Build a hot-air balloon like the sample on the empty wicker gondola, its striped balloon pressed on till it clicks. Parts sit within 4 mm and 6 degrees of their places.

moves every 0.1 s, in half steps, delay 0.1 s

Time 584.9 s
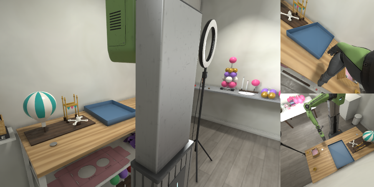C515 R518582536500600500425500566096t515488623i521606624m504606625r487607622e573477495

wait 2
Ri501500500r500489501
Ri502500500m501500500r500458494
Ri502500500m502500500r502437467
Rm502500500r503449447
Rr502478457
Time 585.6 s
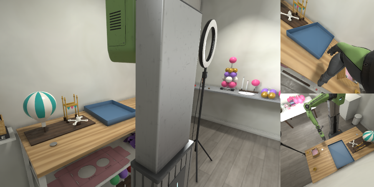C515 R518582536500600500425500566096t515488623i523605624m505606625r488550603e573477495

Rr501496479
Rr500499493
Rr500500495
B500500503
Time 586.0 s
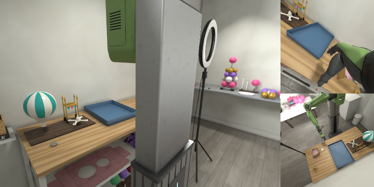C515 R518582536500600500425500566096t515488623i523606624m506606625r490539569e573477495

B500500509
B500500519
B500500529
R497498501 B500500539
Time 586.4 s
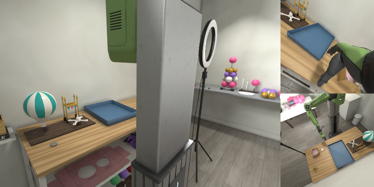C515 R513582536500600500423500563096t515488623i523606624m506606625r490540566e568477498

R496498499 B500500547
B500500555
B500500562
B500500569
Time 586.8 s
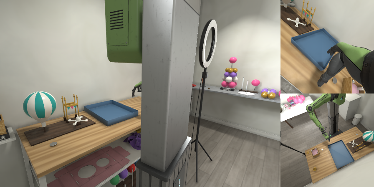C515 R491582536500600500414500552096t515488623i523606624m506606625r490540566e550476506

B500500575
B500500579
B500500582
B500500585
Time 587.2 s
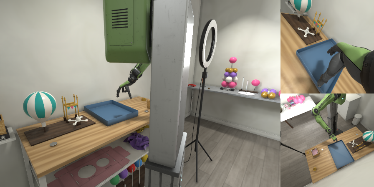C515 R459582530500600500405500532096t515488623i523606624m506606625r490540566e523476514

R499498497 B500500586
B500500586
B500500585
B500500583
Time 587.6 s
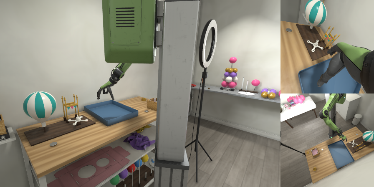C515 R426582515500600500400500508096t515488623i523606624m506606625r490540566e491476515

B500500580
B500500576
B500500570
R500500500 B500500563
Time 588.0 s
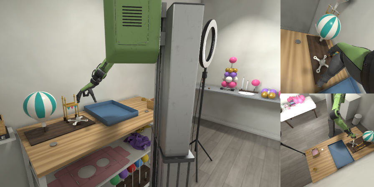C515 R399582495500600500401500486096t515488623i523606624m506606625r490540566e463476509

B500500556
R502500501 B500500548
B500500539
R502500501 B500500529
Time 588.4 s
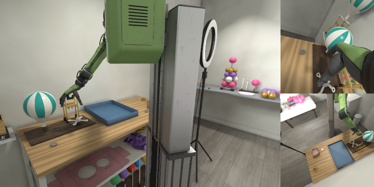C515 R383582477500600500404500470096t515488623i523606624m506606625r490540566e446476503

B500500520
R502500501 B500500511
R502500501 B496500505
B486500504
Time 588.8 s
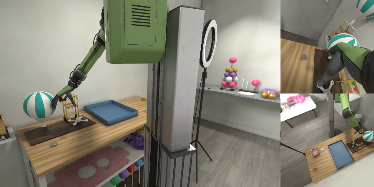C515 R379582471500600500406500466096t515488623i523606624m506606625r490540566e442477500

B472500508
B458500513
B446499516
B439499519
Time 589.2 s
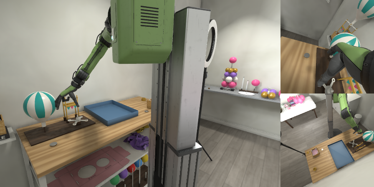C515 R388582473500600500407500463096t515488623i523606624m506606625r490540566e453477504

B436499520
B436499519
B440499518
B448499516
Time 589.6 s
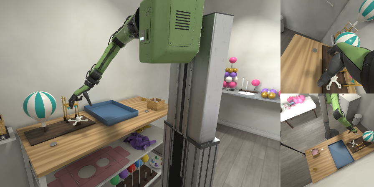C515 R409582476500600500409500458096t515488623i523606624m506606625r490540566e471477511

B459499513
B472500508
B486500503
hold
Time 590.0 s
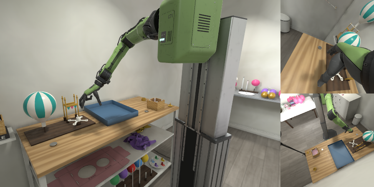C515 R421582479500600500411500455096t515488623i523606624m506606625r490540566e480477514

hold
hold
hold
hold
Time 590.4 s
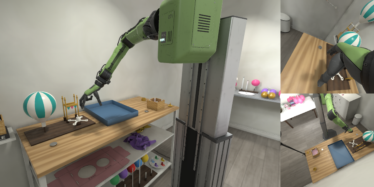C515 R420582478500600500411500455096t515488623i523606624m506606625r490540566e479477514

hold
hold
hold
R488496504503504507500t500506501i500490501m500493500
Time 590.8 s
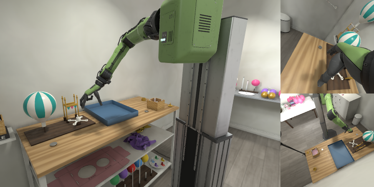C515 R420582478500600500411500455096t515488623i523606624m506606625r490540566e480477514

R473492511505510515500t500512501i500485501m500488500
R460488517507514522500t500512501i501487500m500488500
R451482523511518524500t500513500i501489500m500488500
R444478528514522523500t500512500i500488500m500488500
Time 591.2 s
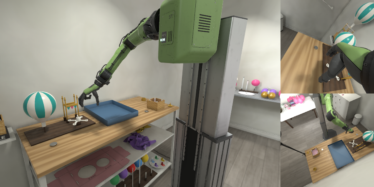C515 R414580481489599504408492461077t515500624i524590625m506594625r490540566e484482516

R440474530514526523500t500513500i500487500m500488500
R440472530514528523500t500512500i500488500m500488500
R442470531512530522500t500511500i500488500m500488500
R443468532510532521500t500510500i500495500m500488500
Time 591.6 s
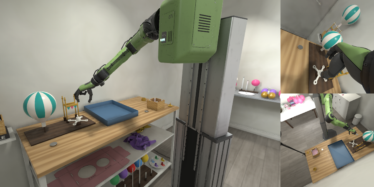C515 R401575488476596517405480478047t515515624i524575625m506579625r490540566e488491515

R443466532510532518500t500509500i500495500m500495500
R443464532509534515500t500503500m500495500
R442462534507536514500t500503500
R442458534507536512500t501508498i499495499m500494498r500500499
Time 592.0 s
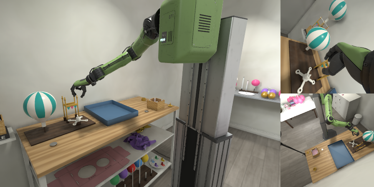C515 R390568496470591530405469499030t515524624i524569625m506570625r490540566e488502511

R442456534503536509500t500502500i499500500m500499500r500501500
R445452533502538508500i500501500
R447450534499538504500r500500501
R449446534497538501500m500501500
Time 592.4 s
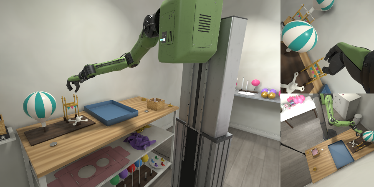C515 R379559503474588539410463523026t515526624i523568625m506567625r490541566e482512502

R453446536496538499500t500499500
R455442535491536499500
R460442536488534497500
R466446530486530496500
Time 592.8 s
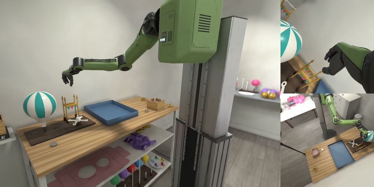C515 R369549510486591539419466548028t515525624i524568625m506568625r490540567e468513491

R473452527486524496500
R480462520488518497500
R488472514491512499500
R496484507496506499500
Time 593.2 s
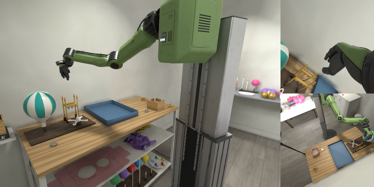C515 R364540514495595532427474563028t515525624i524568625m506568625r490540567e459508485

hold
hold
hold
hold
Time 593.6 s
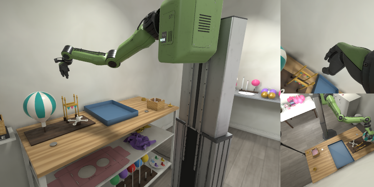C515 R364539515495595531428475565028t515525624i524568625m506568625r490540567e458508484

R500500500
R500506500e502508501
R500520500e500520500
R500534500e500536500
R500546500e500544500
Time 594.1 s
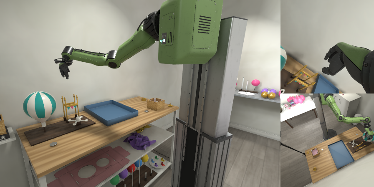C515 R364542515495595531428475565028t515525624i524568625m506568625r490540567e458511484

R500556500e503550499
R501558498e503550499
R501552498e501548498
R501546498e500546500
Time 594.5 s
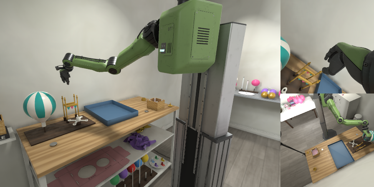C515 R364553515495595531428475565028t515525624i524568625m506568625r490540567e459522484

R500544500e500544500
R500542500e500544500
R498544499e500544500
R498546499e500546500
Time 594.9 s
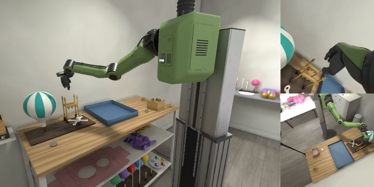C515 R364563515495595531428475565028t515525624i524568625m506568625r490540567e459531484

R500546500e500546500
R500542500e500546500
R501532498e499542502
R501520498e499528502
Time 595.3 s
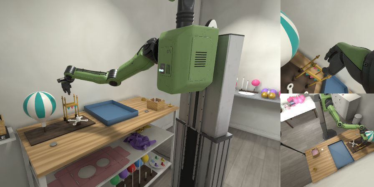C515 R364572515495595531428475565028t515525624i524568625m506568625r490540567e459541484

R500506500
hold
hold
hold
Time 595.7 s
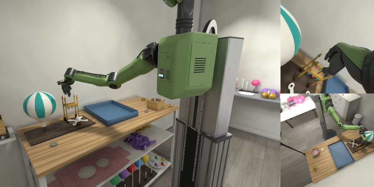C515 R364573515495595531428475565028t515525624i524568625m506568625r490540567e458542485

hold
B500500498
B500500493
B500500490
B500500492
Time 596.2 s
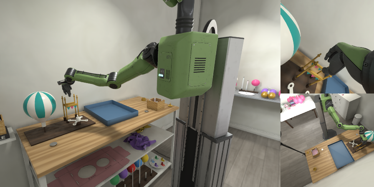C515 R365573517496595531429475565028t515525624i524568625m506568625r490540567e460542486

hold
hold
hold
R501520498
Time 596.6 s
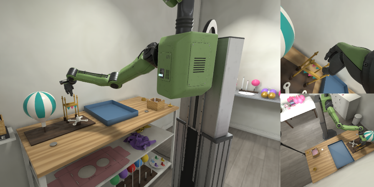C515 R366573519496595531429475566028t515525624i524568625m506568625r490540567e460542486

R503544499499498502500
R503566499497496501500
R500574500494496501500
R500570500494496501500
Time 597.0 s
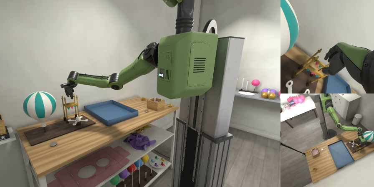C515 R366583519495595530428476565028t515525624i524568625m506568625r490540567e461545485

R502558501494496501500
R501544498
R501530498497498501500
R500516500
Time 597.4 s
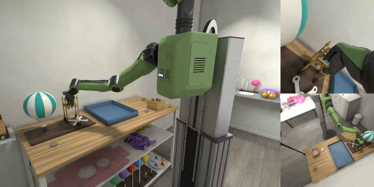C515 R366594519494596526427478564028t515525624i524568625m506568625r490540567e462548483

hold
hold
R500498500
hold
hold
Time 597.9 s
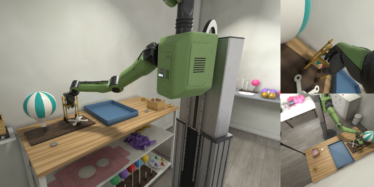C515 R366596519493596526427478564028t515525624i524568625m506568625r490540567e462548483

R500498500
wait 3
Rt500505500i500495500m500495500
hold
Rt500505500i500495500m500495500
Rt500504500i500495500m500495500
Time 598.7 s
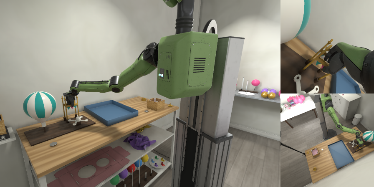C515 R366596519493596526427478564018t515530624i524563625m506563625r490540567e462548483

Rt500504500i500495500m500495500
Rt500504500i500495500m500495500
Rt500504500i500495500m500495500
Rt500504500i500495500m500495500
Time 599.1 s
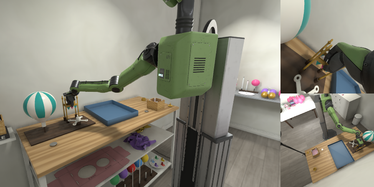C515 R366596519493596526427478564008t515534624i524557626m506557625r490540567e462548483

Rt500505500i500495500m500495500
Rt500501500i500497500m500499500
Rt500508497i499497498m500497498r500500499
Rt501514495i498494497m500494496r500500497
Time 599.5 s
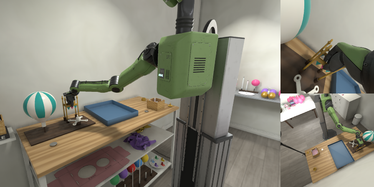C515 R366595519493596526427478564005t515535625i524555626m506555626r490540566e462548483

Rt502519493i498492497m500492496
Rt502517494i498492497r500500497
R499490497t502517494i498491497m499492496r500500497
R501476496503500499500
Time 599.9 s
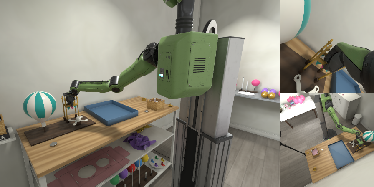C515 R366595519494596526427478564003t515537624i523555625m507555625r490540562e462548483

R499460494503502499500r500500497
R499452494504502498500
R499444483504502498500r500501497
R504440464503500495500
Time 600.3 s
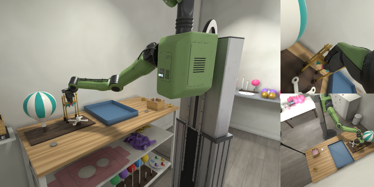C515 R366586517495596528427477564003t515536624i523555626m506555625r490541559e461546485

R510440444505496492500
R518440425505492489500r500501498
R524446413504488486500
R529452404505482484500
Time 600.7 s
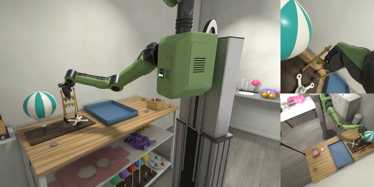C515 R369574503500595531422480560003t515536624i523555626m506555625r490542557e461547484

R525460399502478487500r500501499
R516470396498478492500
R503478392493476496500
R491482394490474501500
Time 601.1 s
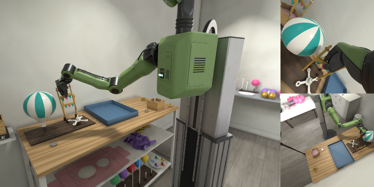C515 R373567482501595531413485547003t515536624i523555626m506555625r490543556e460550478

R479486393490474505500
R472488393488472507500
R468492395488472507500
R464492398491470506500
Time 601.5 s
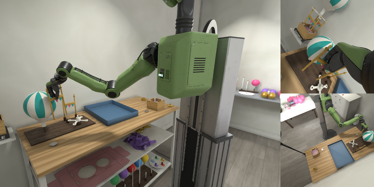C515 R368565461492597523406485530003t515536624i523555626m506555625r490543556e457554467

R464494405493470507500
R466494416495472508500
R473496432497478508500
R480496451500482507500
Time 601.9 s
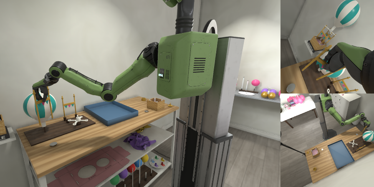C515 R360563444483597518403481512003t515536624i523555626m506555625r490543556e454555456

R486498470499488504500
hold
hold
hold
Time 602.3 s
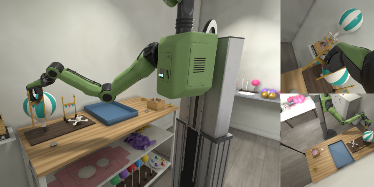C515 R359563440480597517403479507003t515536624i523555626m506555625r490543556e453555454

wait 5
B498500500
B492500502
R502500501 B483500505
B473500509
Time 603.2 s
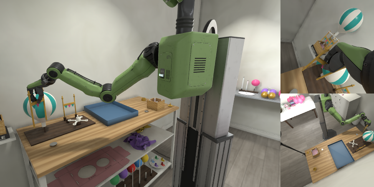C515 R360564440480597517402479507003t515536624i523555626m506555625r490543556e456555454

B464500512
B456499515
B449499517
B442499518
